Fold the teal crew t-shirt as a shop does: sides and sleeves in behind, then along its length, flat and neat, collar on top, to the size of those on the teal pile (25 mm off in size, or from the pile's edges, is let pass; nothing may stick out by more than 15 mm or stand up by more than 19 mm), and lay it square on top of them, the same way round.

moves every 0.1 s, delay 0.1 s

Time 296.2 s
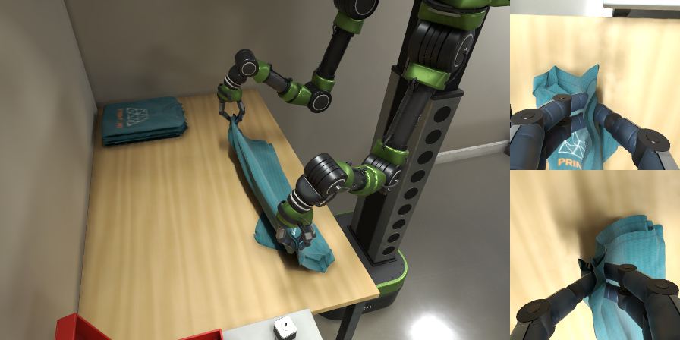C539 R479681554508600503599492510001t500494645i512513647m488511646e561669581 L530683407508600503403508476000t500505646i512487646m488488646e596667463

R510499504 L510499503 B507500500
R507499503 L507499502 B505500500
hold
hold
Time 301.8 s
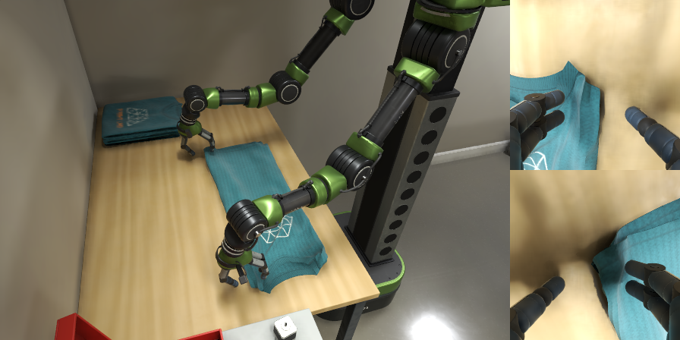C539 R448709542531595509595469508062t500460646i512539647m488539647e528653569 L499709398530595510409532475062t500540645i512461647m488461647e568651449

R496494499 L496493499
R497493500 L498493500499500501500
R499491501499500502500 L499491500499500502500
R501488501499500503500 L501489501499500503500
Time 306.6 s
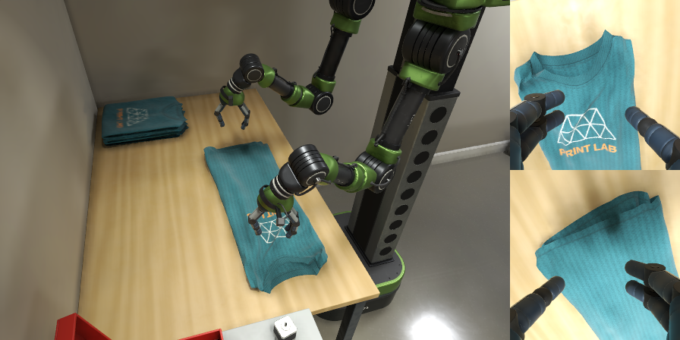C539 R480681546500600500600500495062t500460646i512539647m488539647e563670580 L516681416501600500400501495062t500540645i512461647m488461647e592668465

R501508501 L501507500
R501508501 L501507500
R501507501 L501508501
R500505501 L501506501
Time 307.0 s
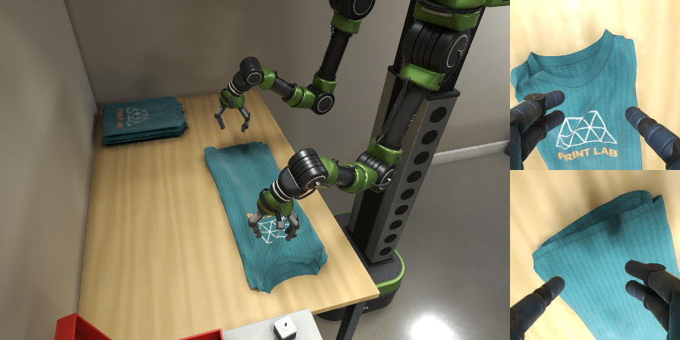C539 R480684546500600500600500496062t500460646i512539647m488539647e564671580 L516684415500600500400500495062t500540645i512461647m488461647e593668466

hold
R501501500
hold
hold
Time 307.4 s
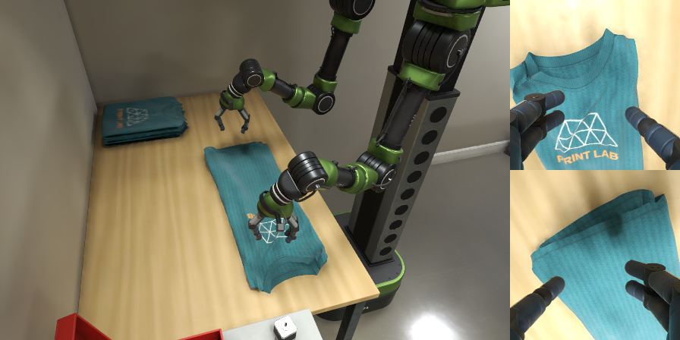C539 R480685546500600500600500496062t500460646i512539647m488539647e564671581 L516686416500600500400500495062t500540645i512461647m488461647e593668466

hold
R500499501t500508500i500492500m500492500 L499500504t500492500i500508500m500508500
R499499500t500512500i500488500m500488500 L497500508500501500500t500488500i500512500m500512500
R496500499t500512500i500488500m500488500 L493500516500502500500t500488500i500512500m500512500
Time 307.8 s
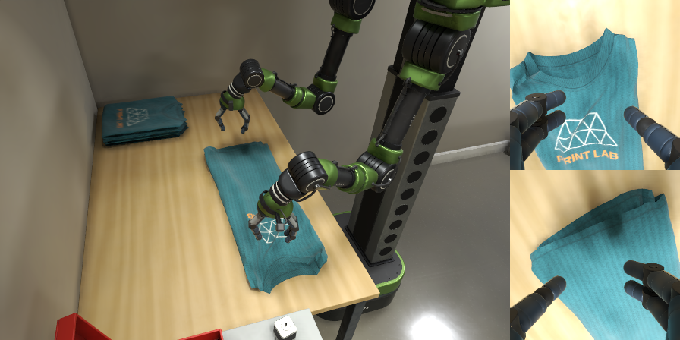C539 R480685546500600500600500496055t500463646i512536647m488536647e564671581 L516686416500600500400500495055t500537646i512464647m488464647e593668466

R494500498500499500500t500512500i500487500m500488500 L490499523500503501500t500488500i500513500m500512500
R492501498t500513500i500487500m500488500 L485500532500504501500t500491498i500507498m500507498
R490501497t500512500i500488500m500488500 L482500540500506500500t500497500i500503500m500503500
R488503496500499500500t500509497i500493498m500493498 L479501546500507500500t500493498i500506498m500506498
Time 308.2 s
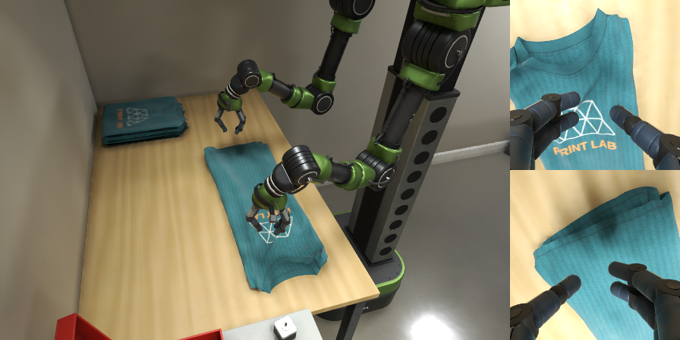C539 R477686545501600500600499496021t500481646i512519647m488519647e562670579 L511686426500600500400500501028t500523645i512477646m488477646e593669469

R487504495500498500500t500503500i500496500m500497500 L478502548500507500500t500484494i500514496m500513496
R487505495500498501500t500508497i500494498m500494498 L477504549500507501500t500498500i500502500m500502500
R487506495500498501500t500515494i500487496m500488496 L478505548500507501500t500505503i500497502m500497502
R488508496500498501500t500501500i500498500m500499500 L479506547500507500500t500509504
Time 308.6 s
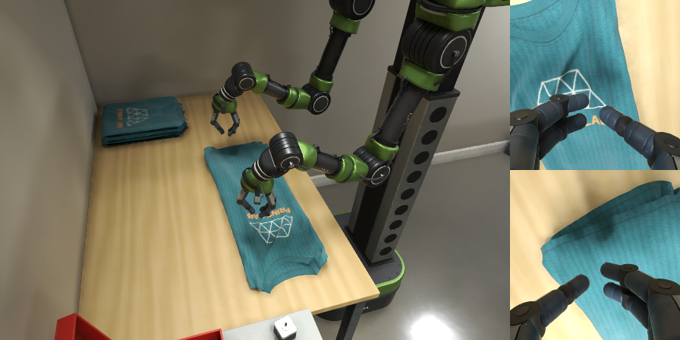C539 R473687543500600500600500498008t500488644i512513646m488514646e559669578 L503687441500600500400500508014t500515643i512484645m488483645e591669473

R488508496500498500500t500493503i500504502m500503502 L479506546500507500500
R488509496500498500500t500490504 L480507545500507500500
R487509495 L480507543501508501500
R488510496500498501500i500502500 L481508542501508501500
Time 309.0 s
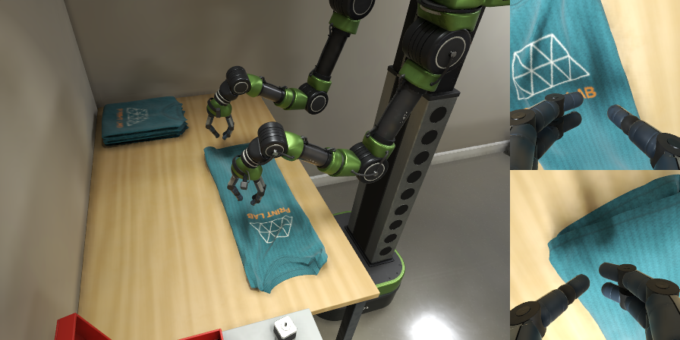C539 R467691541501600500600499501012t500485645i512514647m488514647e556668577 L495690459500600499402500518025t500522646i512479647m488479647e589669478

R488510496 L482509541501507501500
R488511496500498500500 L482511542500506501500
R487512495499498500500 L482513542500506500500
R487515495499497500500 L482517542500505500500
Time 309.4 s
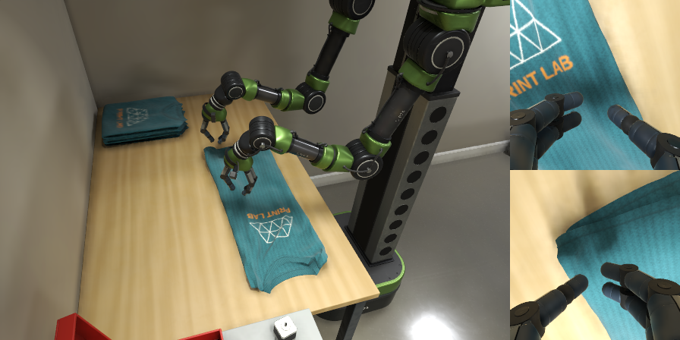C539 R463695539501600500600499503013t500484645i512515647m488514647e553667576 L488694474500600500403500526025t500522646i512479647m488479647e585668481

R487517496500497501500 L483520541500505500500
R488519497500497501500 L485523535500504501500
R491520497 L489525527500504501500
R495521498500498500500 L494525516501503501500
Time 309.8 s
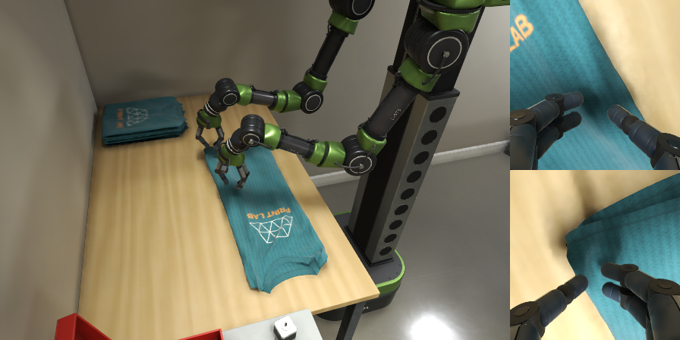C539 R458702538500600500600500507013t500484645i512515647m488514647e551667575 L482702487500600499405500531025t500522646i512479647m488479647e583667484

R499521499 L498523508
R501519500 L500520502
R501517500 L501516500500501500500
R501512500 L501511500
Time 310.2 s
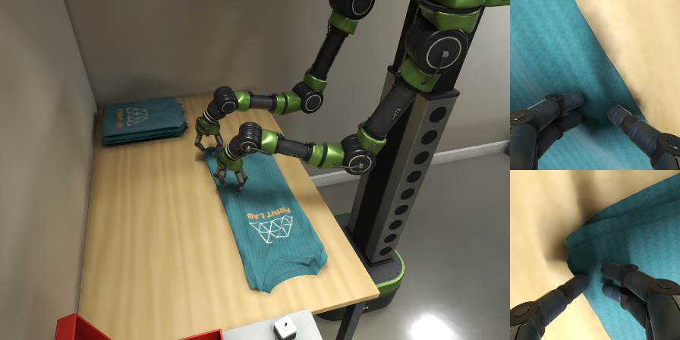C539 R458709538501600500600499508013t500484645i512515647m488514647e552667576 L481710489500600500406500533025t500522646i512479647m488479647e583667485

R501508500 L501507500
L501504500
hold
hold
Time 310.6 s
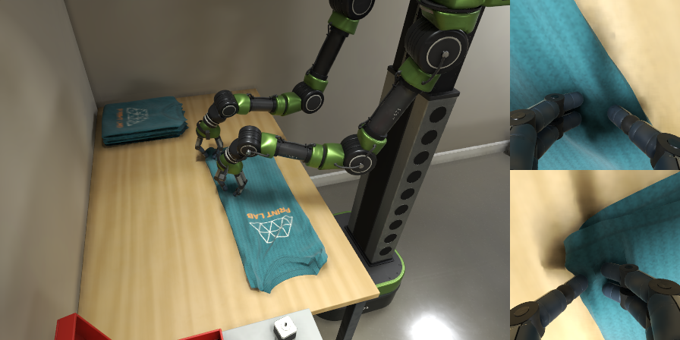C539 R458711538500600500600500508013t500484645i512515647m488514647e552667576 L481712489500600500406500534025t500522646i512479647m488479647e584668485

L501499500
hold
R500500500
R500502500 L501502500
R501504500 L501505500
R501505501 L501508500
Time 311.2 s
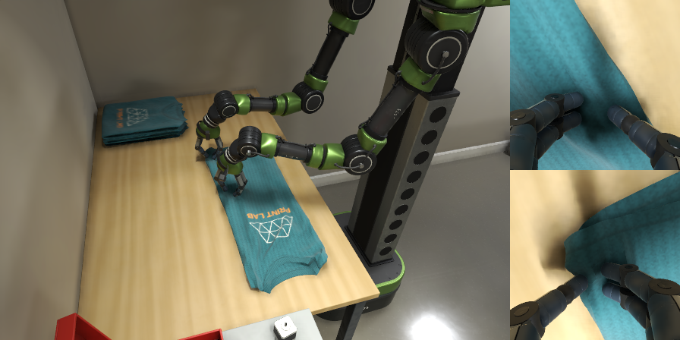C539 R457712537500600500600500508013t500484645i512515647m488514647e552667576 L481713489500600500406500534025t500522646i512479647m488479647e584668485

R501505501 L501508500
R501505501 L501508500
R501505500 L501508500
R501505500
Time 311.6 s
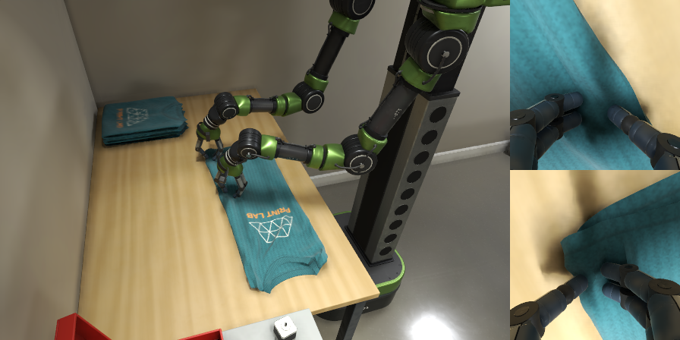C539 R458714538500600500600500508013t500484645i512515646m488514647e553667576 L481714489500600500406500534025t500522645i512479647m488479646e584668484

R500505500 Lt500501500
R500506500m500501500 L502508500500500500500m500499501
R500506500 Li500499500
R500507500500500500500t500500501
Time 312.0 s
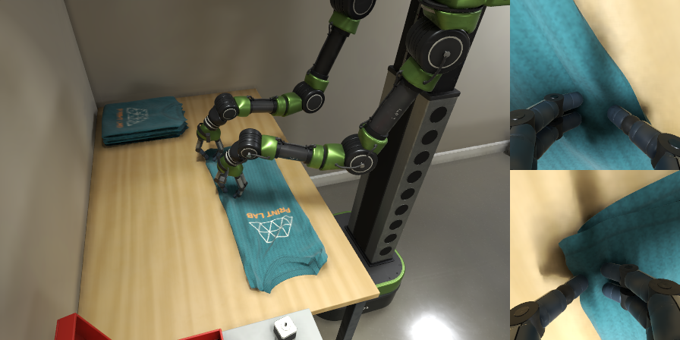C539 R458714538500600500600500508013t500485645i512515646m488514646e552667576 L481714489499600500406499533025t500522645i512479646m488479646e584667484

Rm500501501 L501508500
R501507500
R501508500 L501509500
Rt500498501 Lt500501501
Rm500500501
L501508500t500502501m500499502
Ri500499501
Rt500498501
Rt500497501 Lm500498502
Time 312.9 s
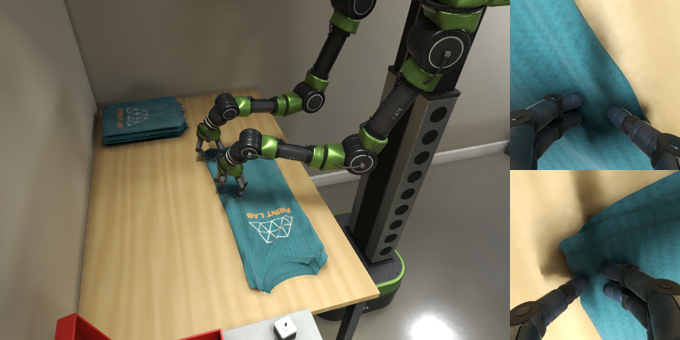C539 R457714538499600500600501508013t500485645i512515647m488515646e552667576 L481714489499600500406499533026t500522645i512479646m488479646e583667484

Li500499501
Rt500493501i500504500m500504501 Lt500507501i500495501m500494502
R501506500t500483500i500514500m500515501 L501507500t500511501i500491501m500490501
R501504500500499499500t500481500i500517500m500518501 L501505500500499500500t500511500i500490500m500489501
R501500500500498499500t500483500i500518501m500519502 L502502500500498500500t500510500i500490501m500488501
R502495501500497500500t500496500i500515501m500517502 L503497499500497499500t500509501i500491501m500489502
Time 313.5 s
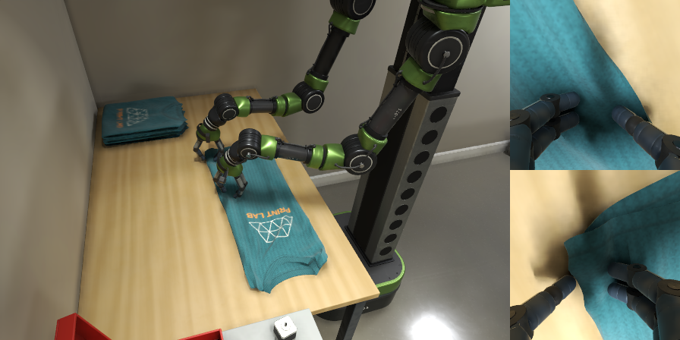C539 R457715537500600500600500508037t500469646i512524646m488522645e552667576 L480714489499600500406499533035t500528645i512475646m488476646e583668484

R503489501500496500500t500503500i500511501m500514502 L504490499500496499500i500492502m500489502
R503483501500495500500t500506500i500506500 L504484499500495500500t500503500i500497501m500495501
R502479501500495500500i500498500m500502500 L503480499500495500500t500492498i500507499m500507499
R502478500500495500500i500493500m500493500 L503479498500495500500t500482495i500515496m500516496
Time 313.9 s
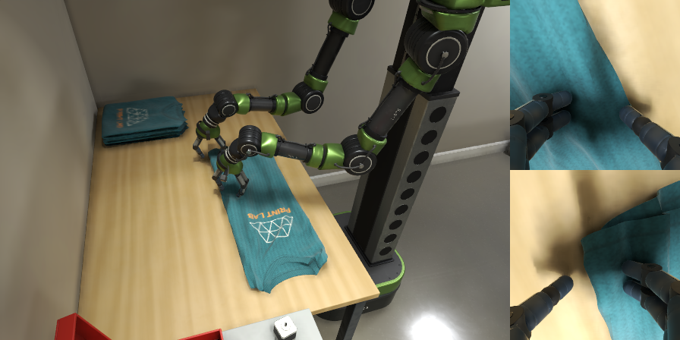C539 R457711538501600500599499513050t500469646i512536647m488537648e552667576 L481711488500600500404500528049t500534646i512468647m488468647e584668485

R501479500i500492500m500491499 L502480497500496500500t500474492i500521494m500523494
R502481500500499500500 L503481496t500502502i500497501m500497501
R503482501500501500500m500496499 L504483493t500511504
R505483502500503500500 L506483490
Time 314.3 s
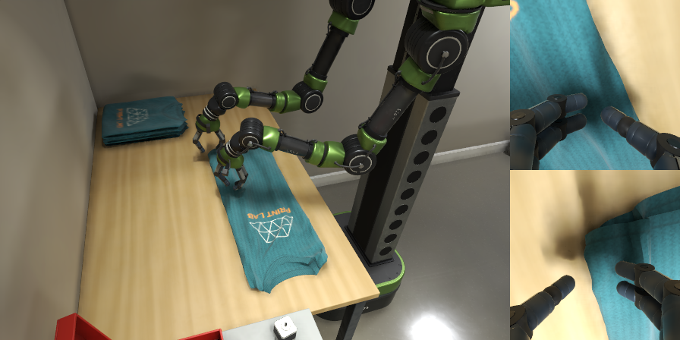C539 R458704538501600500599499517041t500470646i512529647m488529647e552667576 L482704487500600500403500524021t500519643i512480645m488481645e584668485

R506483502500503500500 L508483487499501500500
R507483502500503500500 L509483485m500498500
R509483502500503500500 L510483482500501500500
R509484502500503500500 L511484480
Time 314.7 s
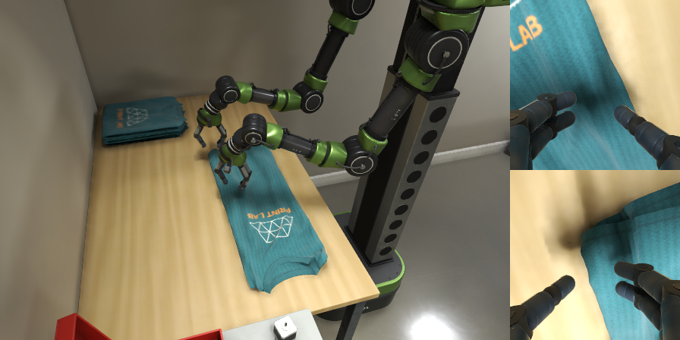C539 R460697539500600500599500513041t500470646i512528647m488528646e552667576 L485697482500600500403500525039t500529646i512472647m488472647e584668483

R511485503500504500500 L512485477500501500500
R511485503 L513485474
R513485504501503500500 L515485471
R514486504501503499500 L516486469500501499500
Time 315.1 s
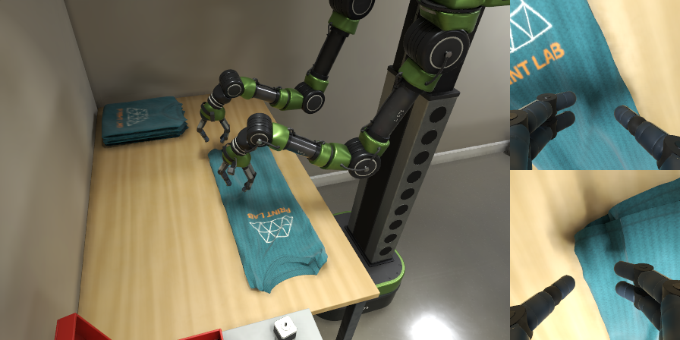C539 R464692540500600500600500509041t500470646i512528647m488528646e554667576 L489692473500600500403500526039t500529646i512472647m488472647e586668481

R515486505500504499500 L517487466
R515487504500504500500 L518488464
R517488505500503500500 L519488461500501500500
R518489505500503500500 L520488460
